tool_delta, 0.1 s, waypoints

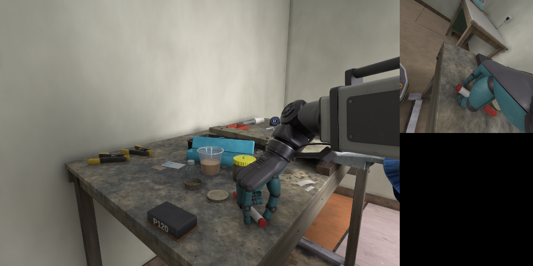R 116 273 408, 0 100 0, -96 0 -28, 14, tips 15 25 122, 16 71 123, 6 36 87, -9 31 78, -18 32 70. Camera 1108, -1 21 98, 100 3 0

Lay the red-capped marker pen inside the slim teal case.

R500500504500500501496t500504499i500498500m499500500r500500498l501501500
